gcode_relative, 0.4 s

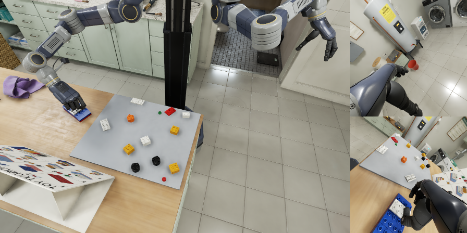R 425 -436 53, 2 1 -100, 46 89 2, 15, tips 17 26 107, 17 68 108, 7 44 70, -10 41 62, -22 40 55. L 241 589 261, 0 0 -100, -62 -78 -1, 96, tips 15 12 123, 21 -106 124, 4 -106 125, -13 -107 122, -28 -104 102. Base. Camera 1008 10 702, -65 0 -76, -3 100 2

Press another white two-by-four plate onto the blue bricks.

T1 G91 G1 X17.1 Y35.2 Z0.9 A0.2 B0.1 C15.9 S15.5
T1 M100 (middle) 0.0 -0.4 1.6
T1 M100 (ring) 0.1 -0.8 2.3
T1 M100 (little) -0.5 -0.2 3.3
T2 G91 G1 X0.4 Y0.0 Z-0.1
